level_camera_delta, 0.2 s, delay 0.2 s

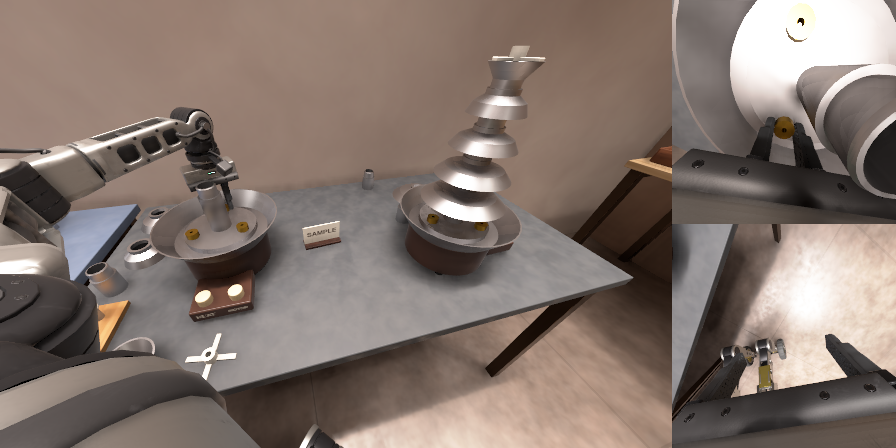R 445 212 49, 0 100 0, 85 0 -52, 110. L -304 332 504, 0 100 0, -78 0 -62, 26. Base. Head 31 38. Camera 466, 0 61 79, 100 0 0

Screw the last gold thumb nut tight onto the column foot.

R500500500 L499500499500536500474 B500500500
